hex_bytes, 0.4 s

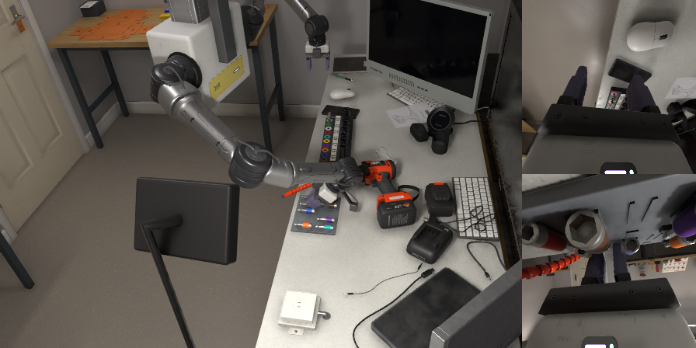R 43 1058 1164, -65 74 16, -24 1 -97, 16. L 134 921 1845, 0 100 0, 98 0 -19, 64. Base. Camera 1091, -7 62 78, 99 12 0

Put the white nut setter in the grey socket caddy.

80A801805800800800FFF800800800800800800527800800800
